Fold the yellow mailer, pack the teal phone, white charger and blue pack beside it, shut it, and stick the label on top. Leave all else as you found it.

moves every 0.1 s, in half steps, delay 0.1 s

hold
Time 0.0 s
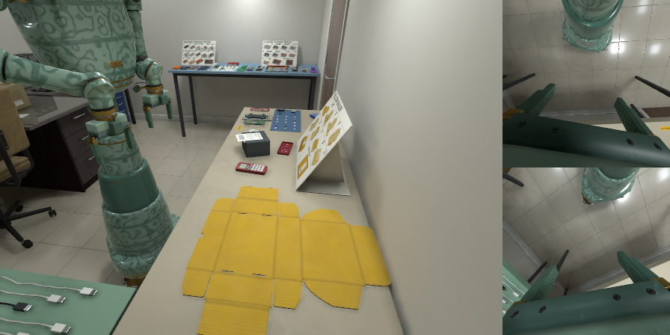C531 R390602442500600500542500591110e327518421 L401605523499600500543500590110e367555586

Le511500505
Le527500514
Le534500517
hold
hold
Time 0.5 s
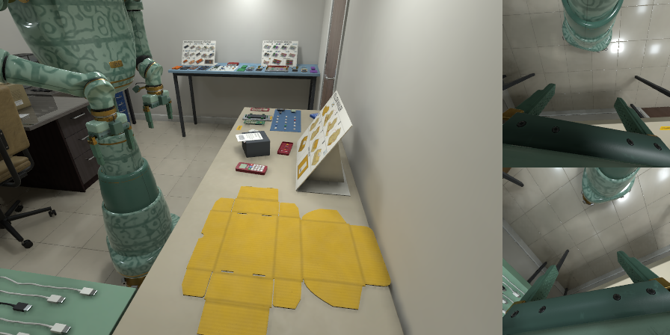C531 R390602442500600500542500591110e327518421 L401605523500600500543500590110e371555588

hold
hold
B503497501
B508493502
R501500498 B512490503
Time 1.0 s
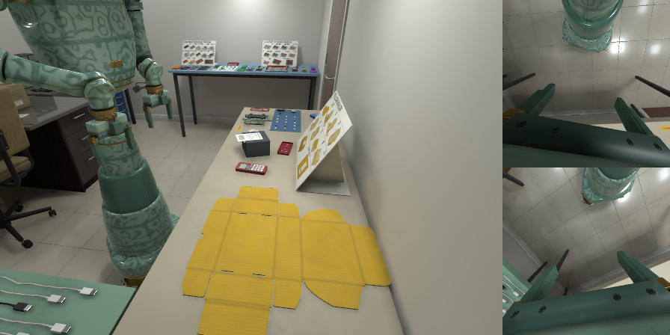C531 R391602441500600500542500591110e327518420 L401605522499600500543500590110e372555588

B516487505
B519483506
B522480506
B526478507
B528476508
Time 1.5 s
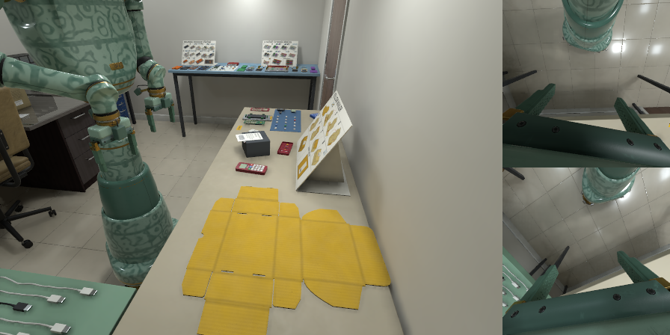C531 R398602430500600500540500592110e334518409 L407605511499600500541500591110e376555577

B530475509
B531474509
B531473509
B531473509
B531474509
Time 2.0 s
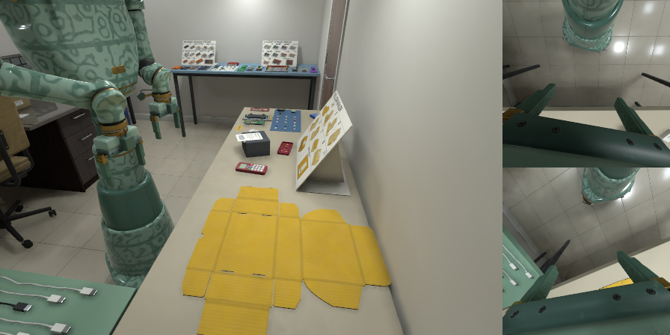C531 R411602412500600500537500593110e348518390 L417605493499600500538500593110e384555559

B529475509
B527477508
B524480507
B521482506
B518485505
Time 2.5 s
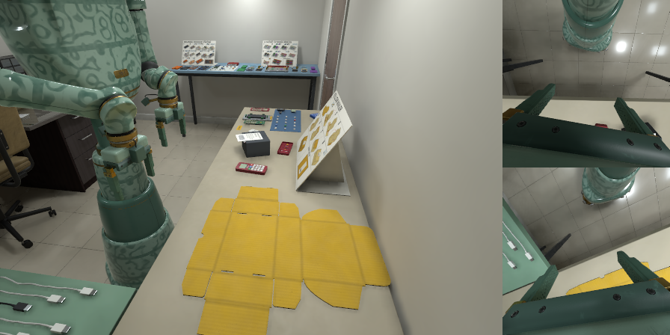C531 R424602397500600500534500594110e361518372 L427605478499600500535500594110e392555542

B514488504
B510491503
B506495501
B503498500
B504496501
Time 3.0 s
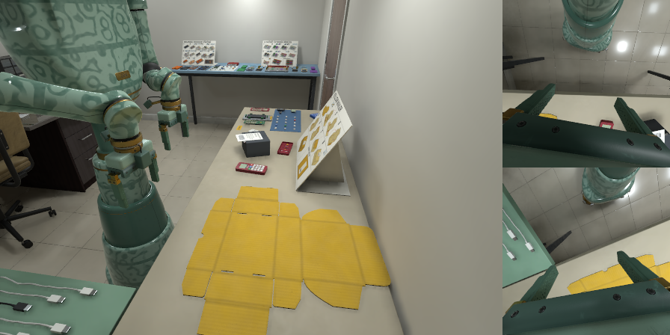C531 R428602391500600500533500594110e367518364 L431605472499600500534500594110e396555535

B507492503
B512487504
B517483505
B521479507
B524476508
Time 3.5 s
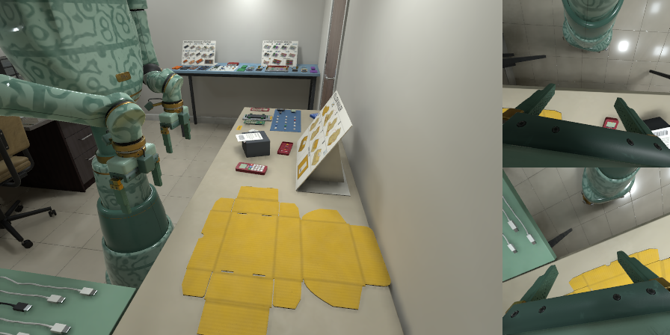C531 R434602383500600500532500595110e372518357 L435605465499600500533500595110e398555528

B526473508
B528470509
B530469510
B531469510
B531469509
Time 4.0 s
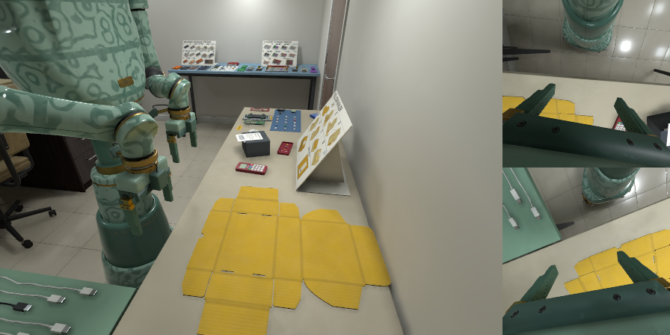C531 R446602366500600500529500596110e385518338 L445605447499600500529500596110e406555510

B530469509
B528471509
B526473508
B523476507
B520480506
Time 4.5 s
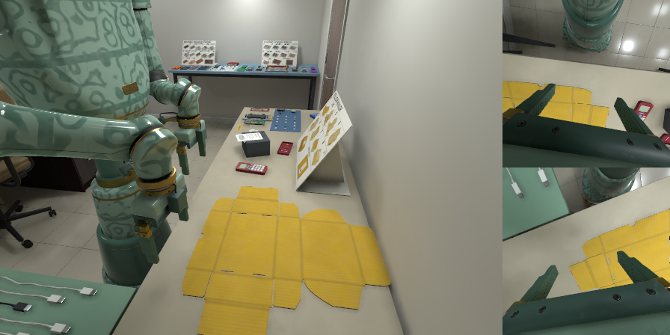C531 R460602348500600500525500597110e400518319 L456605430499600500526500597110e415555491

B516484505
L498498504 B512488504
B507493502
hold
hold
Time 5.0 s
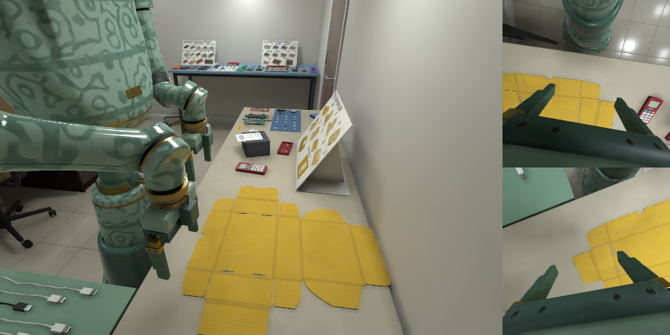C531 R466602341500600500524500597110e407518309 L461605422499600500525500597110e419555482

hold
hold
hold
hold
R499496502e499502497 L499498502e497508497
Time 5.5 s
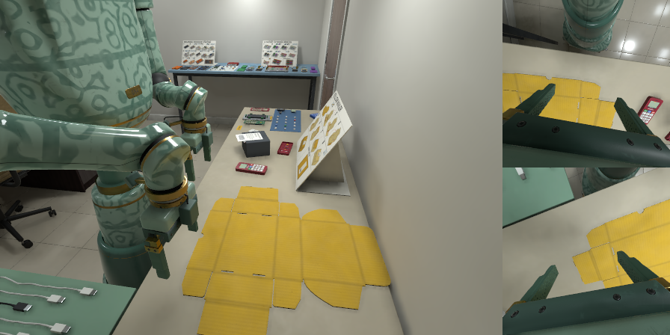C531 R466602342500600500524500597110e407518309 L460605423499600500525500597110e419555482

R499496502e499508493 Le494518493
Re498514490 Le492526490
R500500500e498516490 Le491528487
Re499514493 Le491526487
R500500500 L500500500
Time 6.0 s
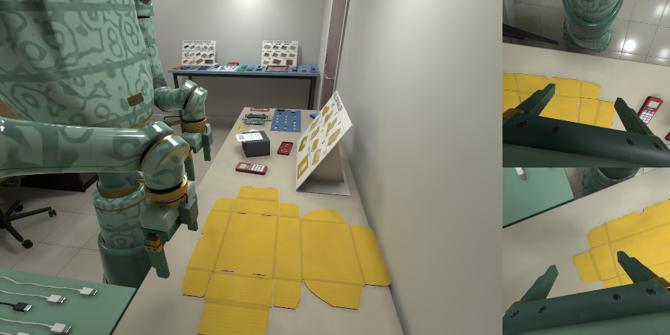C531 R466602342500600500524500597110e407521307 L460605423499600500525500597110e418560480

Re501504498 Le496508494
hold
hold
hold
hold
hold
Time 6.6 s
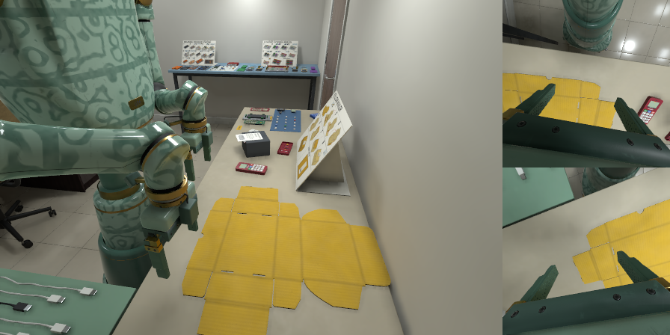C531 R466602342500600500524500597110e407522307 L460605423499600500525500597110e417562478

L502498496498500499500
L507494485495500496500e517500506
L514488469493502490500e537498510
L521484454489502486500e553494513
L524482447486504483500e568488520
L522484446484504482500e583482524
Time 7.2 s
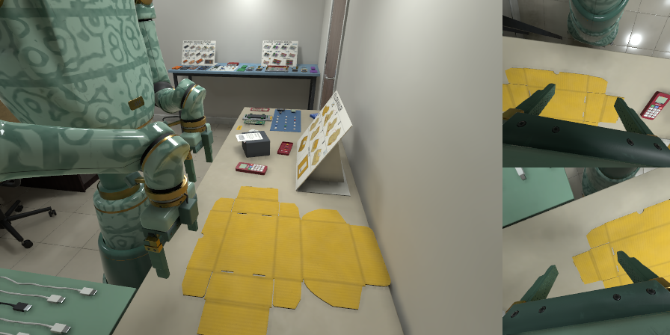C531 R466602342500600500524500597110e407522307 L463603416506600495526504597110e424562480

L519492454483504484500e593474531
L518502469484504486500e600462536
L520514489487502490500e603452540
L525526513491500491500e599442543
L532534536494496495500e591434546
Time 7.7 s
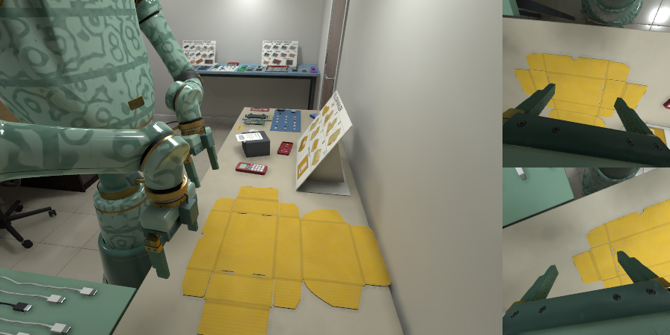C531 R466602342500600500524500597110e407522307 L469602406521596482530512595110e449553488

L538538557497492501500e582430546
L543538570499488502500e570430545
L547530576501486503500e558432542
L543522574501484503500e544440538
L537516565501486503500e531452529
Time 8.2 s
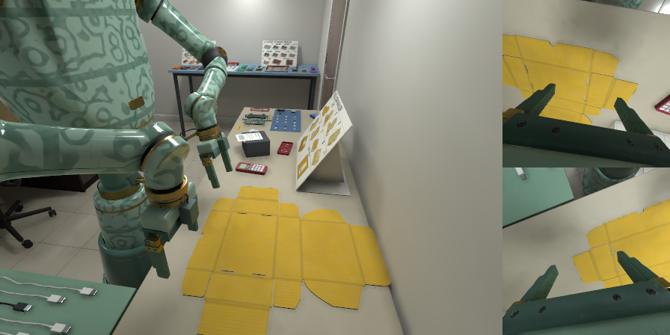C531 R466602342500600500524500597110e407522307 L480612422524595482522513597110e469535500

L526510549501490503500e520466520
L515506529501494503500e510480511
L506502511e505492502
hold
hold
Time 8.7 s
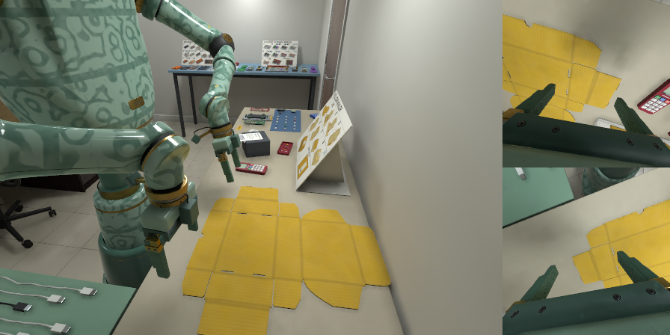C531 R466602342500600500524500597110e407522307 L486615433524596484513513598110e474527505

hold
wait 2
Re499504497 L497498501e502504501
Re500506496 Le503508503
Re499508493 Le505510504
R499496502e499512493 L500498500e506512505
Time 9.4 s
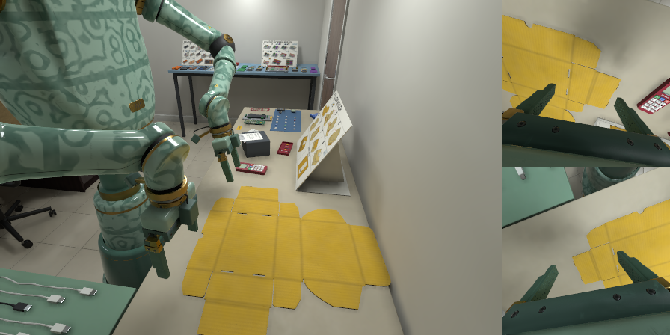C531 R466602342500600500524500597110e407523306 L486615433524596485513512598110e475528505

Re499514493 Le506514505
R500498500e500516491 Le508516506
Re500518491 Le510518507
Re500520489 L500498500e510520507
Re500520489 Le510520507
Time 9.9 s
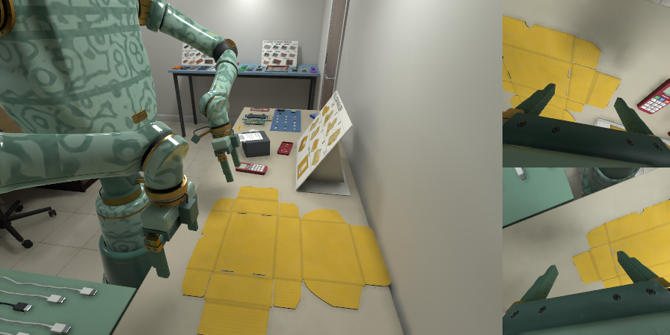C531 R466602342500600500524500597110e407527304 L486615433524596484513513598110e477532507

Re500522489 Le511522505
Re502522490 Le513522506
Re502522490 Le513522506
Re502524490 Le513522506
Re502524490 Le514522504
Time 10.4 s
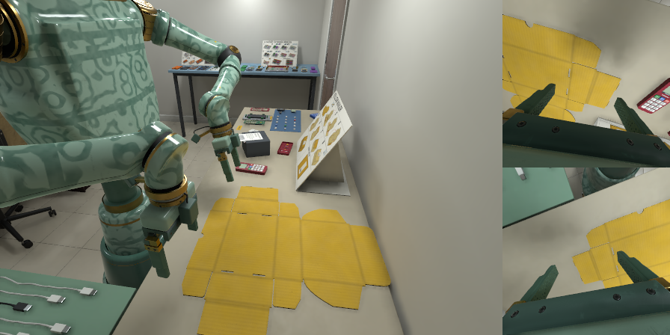C531 R466602342500600500524500597110e407533301 L486614433524596485513513598110e480538509

Re502524490 Le512522503
Re503522493 Le512522503
Re503522493 Le513520501
Re503522493 Le513518501
Re505520494 L500500500e513518501
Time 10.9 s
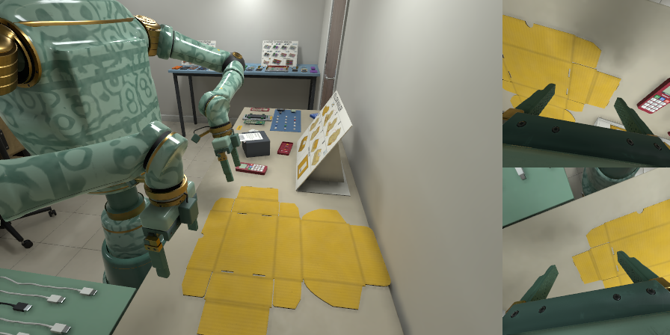C531 R466602342500600500524500597110e407539298 L486614433524596485513513598110e483544511

Re505518494 Le511516500
Re504516495 L497502501e509514500
Re503514497 Le507510499
R500502500e503512497 Le507510499
Re503508497
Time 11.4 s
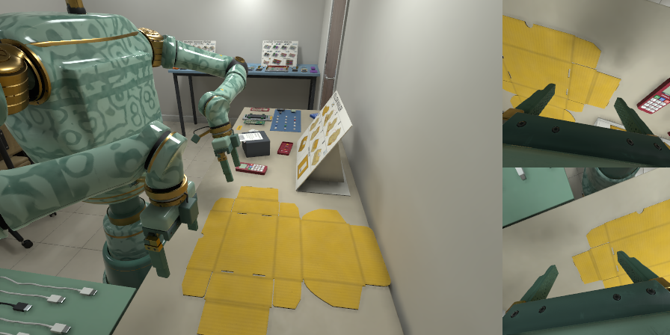C531 R466602342500600500524500597110e408544297 L486615433524596485513513598110e486548511

R499502502
hold
hold
hold
L500502500
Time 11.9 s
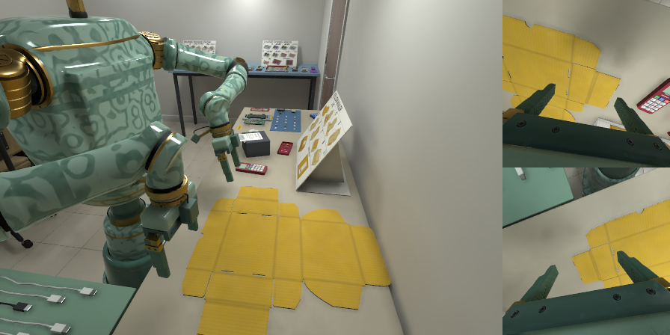C531 R466602342500600500524500597110e409545297 L486615433524596485513513598110e487549511

hold
R500500500500500500480 L500500500501500498470
R503524503502498495500 L493524497
R508566510505494485462 L484562493500500500460
R513592515504492476500 L480586491501500503470
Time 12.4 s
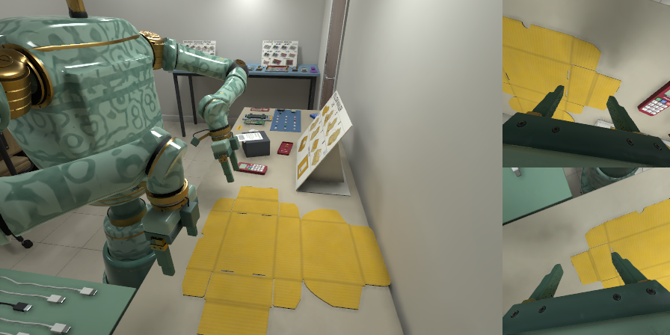C531 R466606342503600501523498597075e408546297 L485619432524596485513512598066e486550510

R514596517505492474480 L478590490
R514596517507492475500 L482566492
R515596516505490474500 L492528499
R510570511505492480500
R502530505502498490500 L500500500
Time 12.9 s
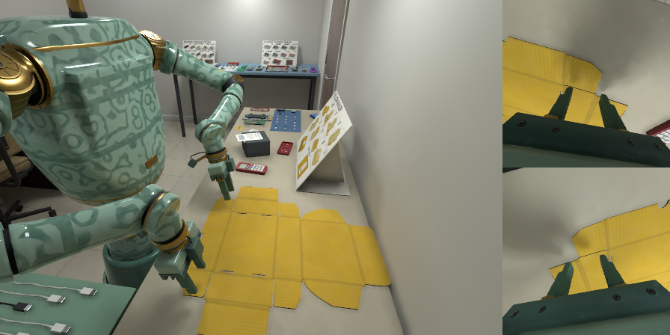C531 R470632347524597508514489598050e402559300 L481635431523596486513511598050e483562506

hold
L498500499
hold
hold
R500502500 L500502500
R501516503501500498500 L498516499
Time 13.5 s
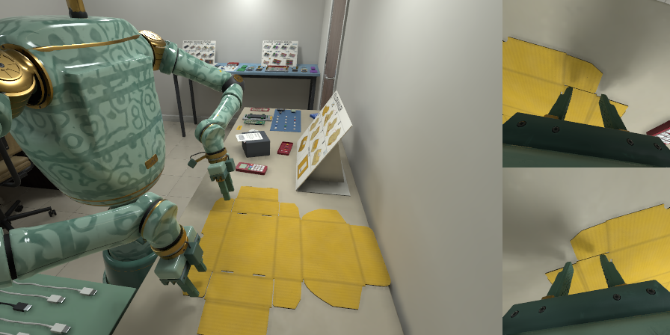C531 R471634347527596508513488598050e400561300 L481635430523596485513512598050e483562506

R501532503 L499530497
R499532502 L499530497
R499522502 L498522499
R500510504 L499510497498500499500
R500504509 L499504493
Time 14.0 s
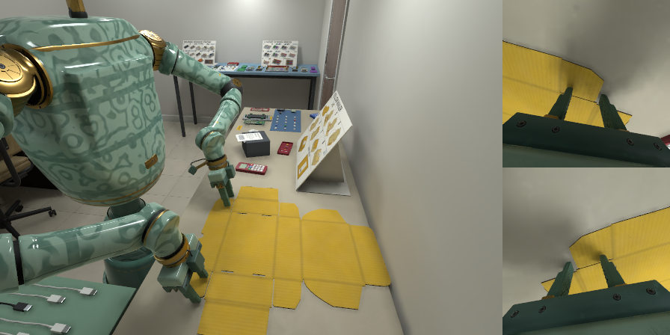C531 R471640347528596508513488598050e401564302 L481641430524596485513512598050e481566505

R501504513 L499504488
R502502516 L498502486
R501494512 L498496486
R500484509 L500484491
R501470512 L499470488
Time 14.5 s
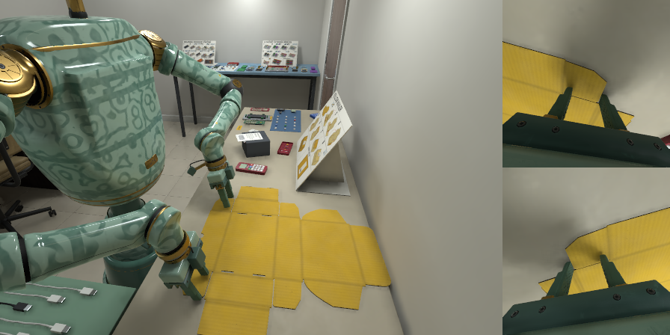C531 R471640349528596507513489598051e402565302 L481641428524596486513511599051e481566503

R501462518 L498460486e514480493
R503460523 L496460479e516478485
R503468523 L496466479
R498490499 L501490503
R494518473 L504518530
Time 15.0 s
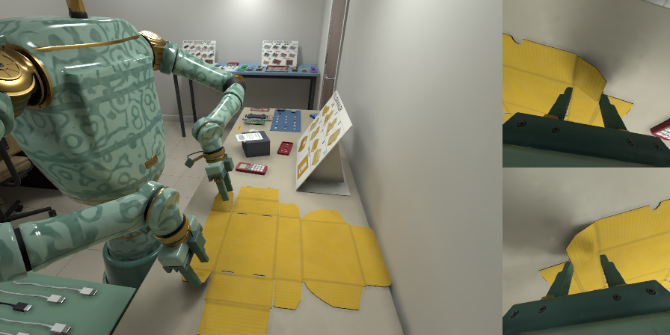C531 R472631351528596507513489599050e403562301 L480632426524596486513511598050e485561501

R497540472 L502540529
R500548491 L500548509
R502530510 L500530489
R506502520503500499500 L501500478
R505476522510500498500 L501476478490500502500
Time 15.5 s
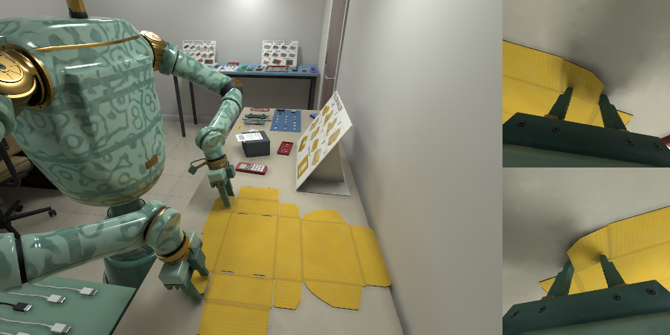C531 R472639349528596509513487598050e401565302 L481640428523596485513512598050e482565505

R503460523519500497500 L496460479479500502500
R503456532523498497500 L495454472475500502500
R503460537526498496500 L494458464474500504500
R505466537526500496500 L495466463476500505500
R506474540525500498500 L494474460477500503500
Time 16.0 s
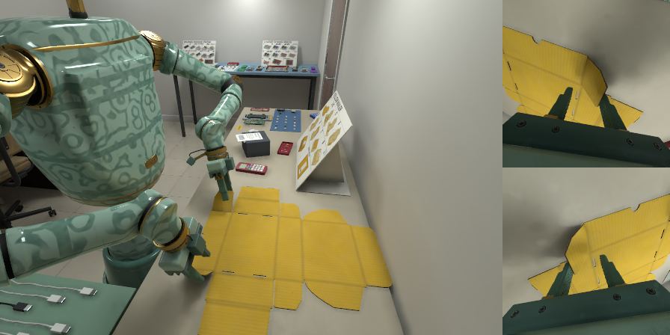C531 R473629355530592525512471595050e400561300 L481630422521593469512529595050e482563508

R504482550521500498500 L489482451479500502500e501508487
R503492563514500498500 L488492440484500502500
R504510570510500498500 L489510432490500502500
R507528567 L489526432
R507542553 L491542448
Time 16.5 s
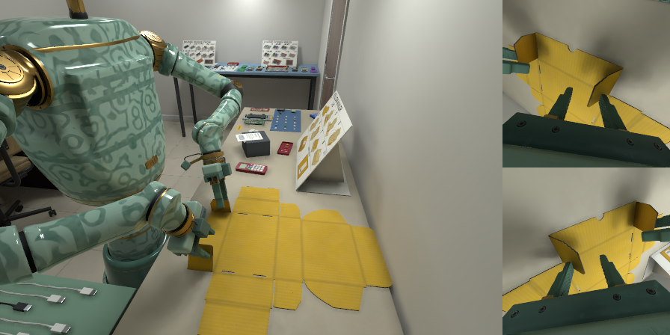C531 R474629373531587538512457590050e404568304 L478630404520588457511542590050e481569498

R504548539 L494548464
R502532521 L497532483
R498506504498500499500 L498506499501500498500
R497476481488500501500 L502476521512500499500e515476500
R495452458479500504500 L505452542523500497500e528454502
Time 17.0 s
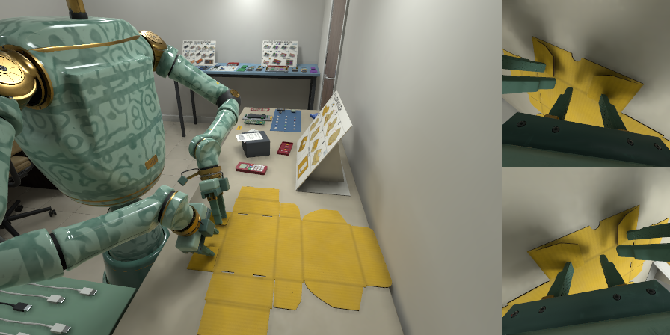C531 R475635377531588536512459590050e406573308 L477636400520588458511541591050e479573493

R491456437472500505500 L507456562528500497500e526452510
R495476428470500504500 L514476572528500495500e521460516
R532488444479500502500 L547490547521500496500
R573492465490500502500 L579494514511500500500
R588500470495500502500 L593500507506500501500
